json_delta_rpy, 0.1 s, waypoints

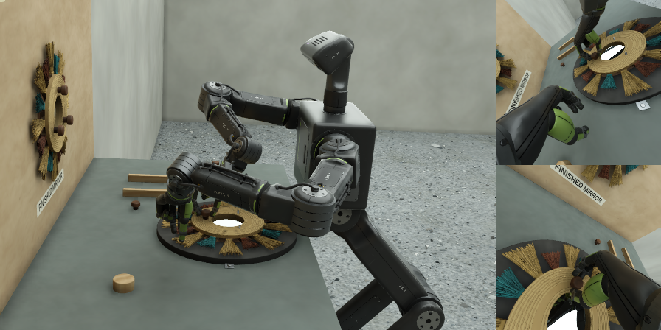R 366 49 903, 0 1 -100, 92 -38 0, 24, tips 13 28 124, 24 66 125, 6 67 125, -10 43 56, -22 42 51. L 431 278 943, 0 0 -100, -27 96 0, 34, tips 15 -22 125, 24 -71 125, 6 -71 125, -10 -40 66, -21 -39 60. Base. Camera 383 1677 1580, -7 -95 -31, -100 6 6

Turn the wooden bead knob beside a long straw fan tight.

{"right": {"position": {"x": -0.1, "y": -2.0, "z": 0.0}, "rotation": {"roll": -0.3, "pitch": 0.3, "yaw": 34.1}, "grip": 0.36, "thumb": {"thumb_x": 1.0, "thumb_y": -6.0, "thumb_z": 0.0}, "index": {"index_x": -0.1, "index_y": 4.4, "index_z": 0.0}, "middle": {"middle_x": 0.0, "middle_y": 4.9, "middle_z": 0.0}, "ring": {"ring_x": 0.0, "ring_y": -1.7, "ring_z": 5.7}, "little": {"little_x": 0.5, "little_y": -1.6, "little_z": 4.6}}, "left": {"position": {"x": -0.2, "y": -0.3, "z": 0.3}, "rotation": {"roll": -0.1, "pitch": -0.3, "yaw": -0.5}, "thumb": {"thumb_x": 0.2, "thumb_y": 0.0, "thumb_z": 0.0}, "index": {"index_x": 0.2, "index_y": 0.5, "index_z": 0.0}, "middle": {"middle_x": 0.0, "middle_y": -0.2, "middle_z": 0.1}, "ring": {"ring_x": -0.1, "ring_y": -0.1, "ring_z": -0.8}, "little": {"little_x": 0.2, "little_y": 0.0, "little_z": 0.3}}, "base": {"forward": -0.9, "left": 0.4, "turn_left": 0.0}}
